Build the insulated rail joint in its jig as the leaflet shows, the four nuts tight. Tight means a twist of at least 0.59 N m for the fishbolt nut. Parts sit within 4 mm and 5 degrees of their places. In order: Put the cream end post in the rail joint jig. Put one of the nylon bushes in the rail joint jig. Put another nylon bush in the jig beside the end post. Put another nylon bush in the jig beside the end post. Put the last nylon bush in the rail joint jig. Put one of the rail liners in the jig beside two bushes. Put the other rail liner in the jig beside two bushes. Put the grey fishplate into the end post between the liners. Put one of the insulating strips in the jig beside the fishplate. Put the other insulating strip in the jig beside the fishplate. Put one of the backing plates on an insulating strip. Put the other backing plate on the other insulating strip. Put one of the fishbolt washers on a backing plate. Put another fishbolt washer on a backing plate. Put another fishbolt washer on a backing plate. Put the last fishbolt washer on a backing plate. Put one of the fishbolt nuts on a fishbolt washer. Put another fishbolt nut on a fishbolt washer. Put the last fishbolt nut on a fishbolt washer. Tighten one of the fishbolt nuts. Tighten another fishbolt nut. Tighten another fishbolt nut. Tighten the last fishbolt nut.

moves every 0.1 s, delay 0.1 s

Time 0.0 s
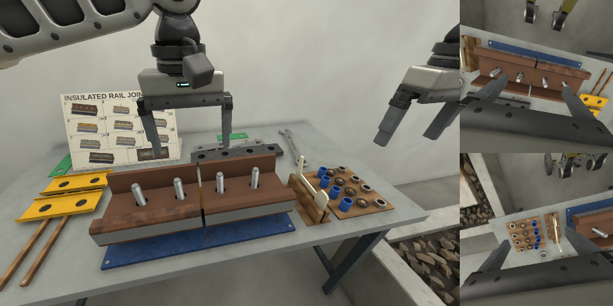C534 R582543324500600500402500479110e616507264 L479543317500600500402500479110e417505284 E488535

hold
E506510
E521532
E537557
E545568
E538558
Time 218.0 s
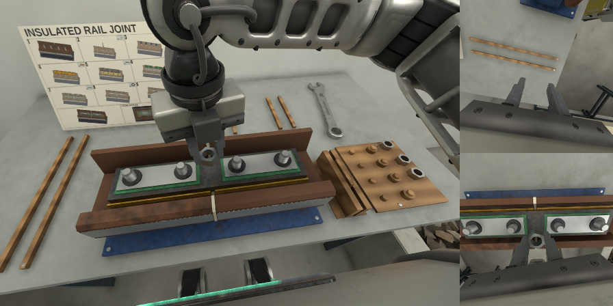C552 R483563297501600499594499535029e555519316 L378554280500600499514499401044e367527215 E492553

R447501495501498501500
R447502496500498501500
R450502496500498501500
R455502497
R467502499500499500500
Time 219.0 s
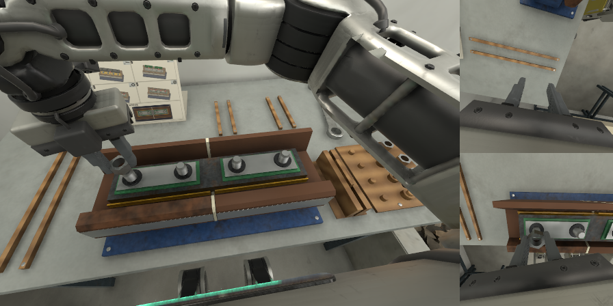C552 R447565294500600500592500539029e517517308 L378554280500600500514499401044e367527215 E492553

R500500500
R500503500
R500507500
R500509500
R500509499
R501509500
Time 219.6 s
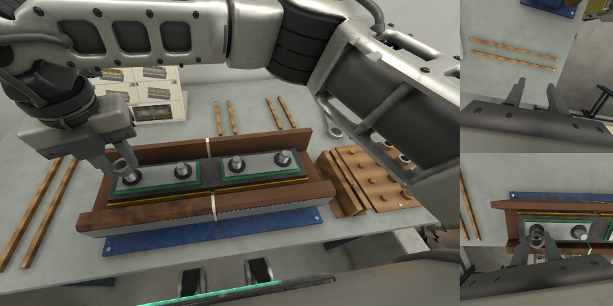C552 R447567294500600500592500539029e517519308 L378554280500600500514499401044e367527215 E492553

R500508500
R500504500
R500502500501500500513
hold
hold
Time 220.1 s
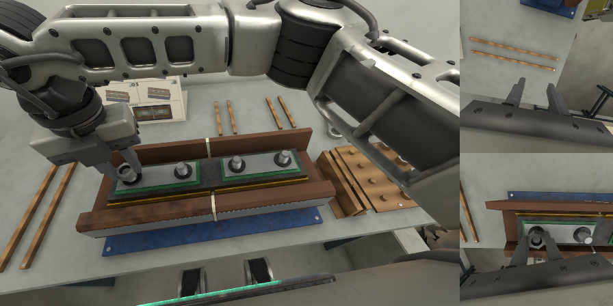C552 R447571293500600500592500539042e518520309 L378554280500600500514499401044e367527215 E492553

hold
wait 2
R500492500
R502483500
R513475502500501500500
R526474503500503500504
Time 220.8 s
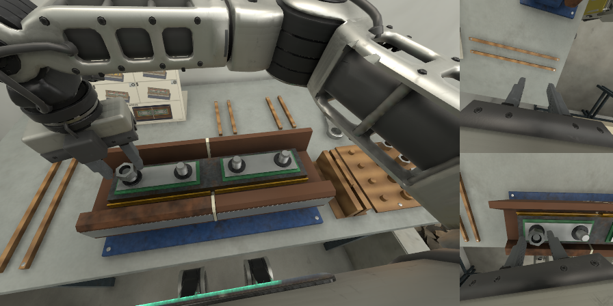C552 R447567293500600500592500539042e518518309 L378554280500600500514499401044e367527215 E492553

R539483505500505500500
R549495505499506500500
R553501506499507500500
R554502506500507499500
R554502506500507499500
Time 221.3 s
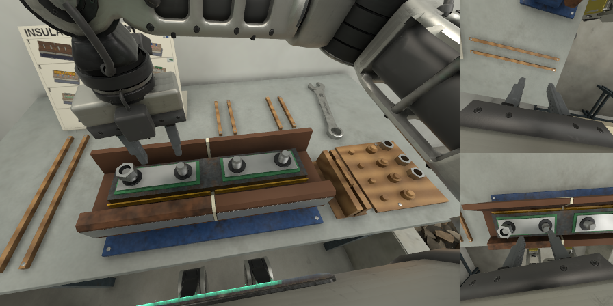C552 R469560296499600500595501530046e538516315 L378554280500600500514499401044e367527215 E492553

R554502506499507500500
R554502506499507500500
R554502505500506499500
R553502505500506499500
R554502506499507499500
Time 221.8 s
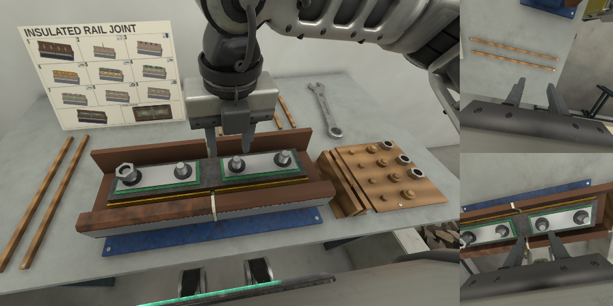C552 R499561299499600500598501518046e569518314 L378554280500600500514499401044e367527215 E492553

R554502506499507499500
R553502506500506499500
R553502506500506500500
R554502506500507500500
R554501506500507499500
